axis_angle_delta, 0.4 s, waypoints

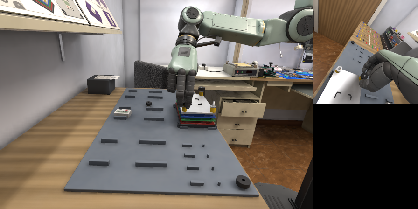R 561 183 98, 1 0 -100, 10 100 0, 24, tips 20 35 149, 31 79 150, 8 77 150, -14 48 80. Base. Camera 570 716 281, 14 -92 -36, -99 -16 3

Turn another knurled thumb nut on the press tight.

position: -0.1 0.0 0.0; rotation: -0.56 0.44 0.70 0.7; gripper: 0.3; thumb: 0.1 1.5 -0.4; index: -0.1 -0.8 -0.1; middle: 0.0 -0.9 -0.3; ring: 0.0 0.0 -0.1
base: 0.0 0.0 0.0
